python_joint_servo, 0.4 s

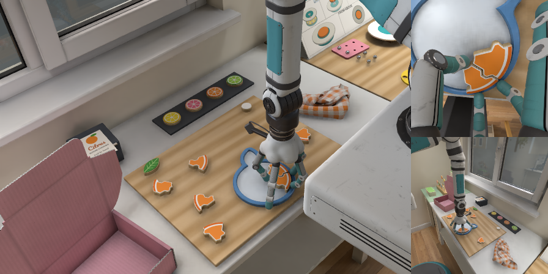R joints 10 59 120 1 1 128, 423 -62 40, 0 0 -100, -76 -65 0, 58, tips 0 -37 147, 103 -34 138, 21 30 147, -23 30 146, -97 -32 141. Torso joints 860. Base. Camera -91 586 926, 58 -47 -66, -69 -72 -10
arm.servo_j([0.172, 1.029, 2.098, 0.023, 0.016, 2.242])
arm.gripper.move(0.058)
arm.move_thumb(0.000, -0.037, 0.147)
arm.move_index(0.103, -0.034, 0.138)
arm.move_middle(0.021, 0.030, 0.147)
arm.move_ring(-0.023, 0.030, 0.146)
arm.move_little(-0.097, -0.032, 0.141)
torso.move(0.860)
base.move(0.000, 0.000, 0.000)

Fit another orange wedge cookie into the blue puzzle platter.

arm.servo_j([0.165, 0.979, 2.129, -0.008, 0.036, 2.254])
arm.gripper.move(0.080)
arm.move_thumb(0.000, -0.048, 0.147)
arm.move_index(0.112, -0.036, 0.130)
arm.move_middle(0.028, 0.039, 0.147)
arm.move_ring(-0.029, 0.039, 0.146)
arm.move_little(-0.112, -0.036, 0.131)
